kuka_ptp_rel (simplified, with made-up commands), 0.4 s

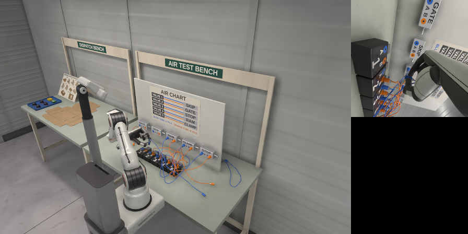R joints -66 42 96 -109 103 35, 506 346 991, 33 -87 -35, 94 31 12, 0, tips 26 51 154, 26 79 157, 9 65 88, -15 62 78, -32 60 71. Torso joints 547. Base. Camera -580 -872 2063, 67 58 -46, 65 -76 -2

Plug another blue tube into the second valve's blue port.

PTP_REL {A1 -0.05, A2 3.88, A3 -1.64, A4 0.27, A5 -0.02, A6 -0.56}
GRIP(0.3)
SET_index({index_x 0.7, index_y -1.2, index_z -0.5})
SET_middle({middle_x 0.0, middle_y -1.0, middle_z 0.9})
SET_ring({ring_x 0.3, ring_y -0.1, ring_z 1.4})
